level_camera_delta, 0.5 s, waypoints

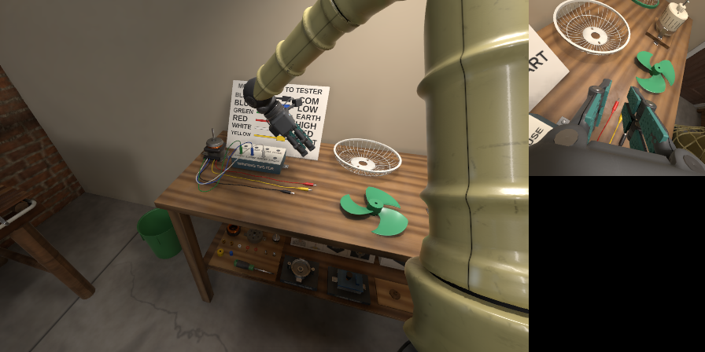R 137 361 642, 68 73 -6, 1 -9 -100, 30. Head -21 37. Camera 510, 0 61 80, 100 0 0

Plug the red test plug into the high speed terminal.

R516545474503510457500 E501500
